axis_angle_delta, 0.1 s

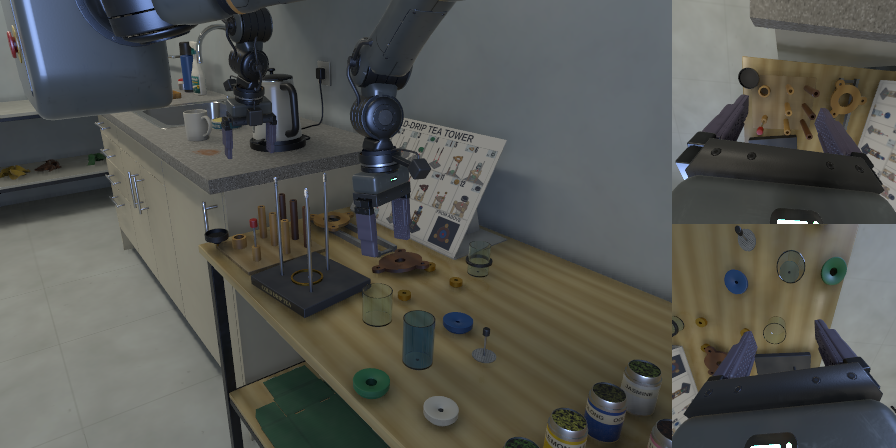R 371 -261 950, 2 -12 -99, -96 -27 1, 82. L 355 248 1009, 1 21 -98, 100 -9 0, 94. Base. Camera -133 -895 1312, 50 78 -38, 84 -55 -2

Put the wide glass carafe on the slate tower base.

right position: 1.0 2.4 -3.8; rotation: 0.44 0.12 0.89 7.9
left position: 0.0 0.0 0.0
base: 0.0 0.0 0.0
